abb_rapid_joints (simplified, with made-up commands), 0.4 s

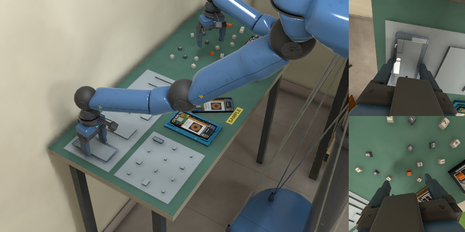R joints 2 26 78 0 -104 28, 590 -235 967, 0 0 -100, -50 -87 0, 94. L joints 24 42 42 0 -84 -22, 608 455 916, 0 0 -100, 4 -100 0, 72. Torso joints 794. Base. Camera -253 1144 2128, 42 -57 -71, -80 -60 0
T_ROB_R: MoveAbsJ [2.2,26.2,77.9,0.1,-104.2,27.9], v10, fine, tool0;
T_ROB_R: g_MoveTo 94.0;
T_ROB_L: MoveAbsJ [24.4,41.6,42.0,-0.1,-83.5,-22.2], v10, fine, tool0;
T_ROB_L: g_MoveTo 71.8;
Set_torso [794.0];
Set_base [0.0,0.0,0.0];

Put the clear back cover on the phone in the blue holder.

T_ROB_R: MoveAbsJ [2.2,26.1,78.0,0.1,-104.3,27.8], v10, fine, tool0;
T_ROB_L: MoveAbsJ [24.0,39.4,48.4,-0.1,-87.7,-21.9], v80, fine, tool0;
T_ROB_L: g_MoveTo 66.7;
Set_base [-0.1,0.0,0.0];
